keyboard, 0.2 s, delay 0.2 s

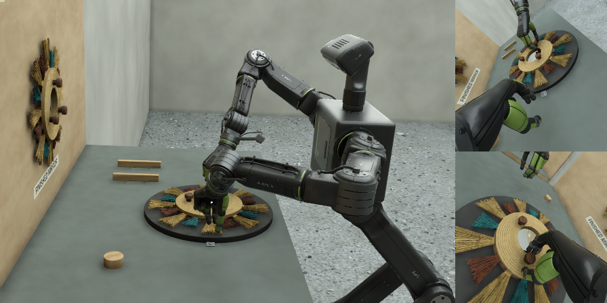R 14 681 1692, 0 100 1, -54 1 -84, 34, tips 15 22 124, 23 71 125, 6 72 126, -10 40 65, -21 39 59. L 5 639 1350, 0 100 0, 32 0 -95, 35, tips 16 -22 124, 23 -72 126, 7 -72 125, -10 -41 66, -21 -39 60. Base. Camera 1580, 2 31 95, 100 -6 0

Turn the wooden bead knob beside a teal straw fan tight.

R> q9 ring 0 0 1 L> w1
